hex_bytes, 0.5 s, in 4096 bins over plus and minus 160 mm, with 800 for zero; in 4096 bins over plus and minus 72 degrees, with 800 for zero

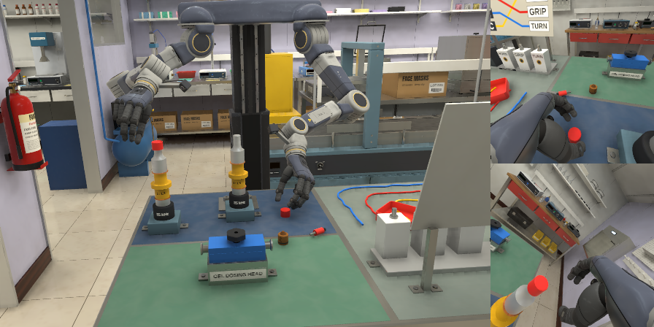R -288 231 973, -18 92 -35, -5 -37 -93, 48, tips 15 15 124, 24 78 126, 6 78 125, -10 40 66, -22 39 60. L 101 441 1038, -46 83 -32, -56 0 83, 44, tips 15 -17 125, 24 -77 125, 6 -77 125, -10 -40 66, -22 -39 60. Base. Camera 488, -1 30 95, 100 3 0

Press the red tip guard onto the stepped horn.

29D99AA1F71C7AE7DE80C8008008008008008008008008008008008008008008007F77FE80980080080088F800800800800800800800800800800800800800800800800800800
